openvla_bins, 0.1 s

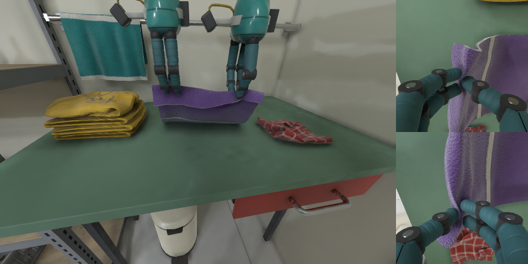R 89 -95 298, 0 84 55, -5 -55 83, 2, tips 0 -12 145, 12 6 146, -12 7 146. L -55 -100 290, 1 84 55, -4 -55 84, 0, tips 0 9 145, 12 -8 145, -12 -7 147. Base. Head 0 30. Camera 1062, 0 -87 -50

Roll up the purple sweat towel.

128 122 121 129 128 128 0 128 128 128 128 128 128 128 128 128 128 122 121 130 128 128 0 128 128 128 128 128 128 128 128 128 128 128 128 128 128
